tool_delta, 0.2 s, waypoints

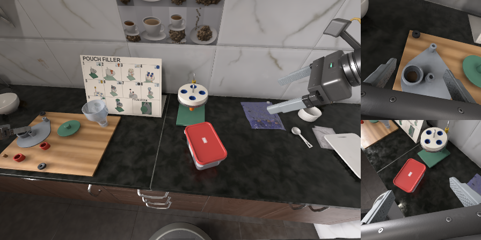R 255 242 303, -50 77 40, 54 -9 84, 110. L -750 532 422, 7 63 77, 100 0 -9, 94. Base. Camera 609, 0 75 66, 100 0 0

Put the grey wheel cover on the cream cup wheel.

R500500500 L481502520 B500500500
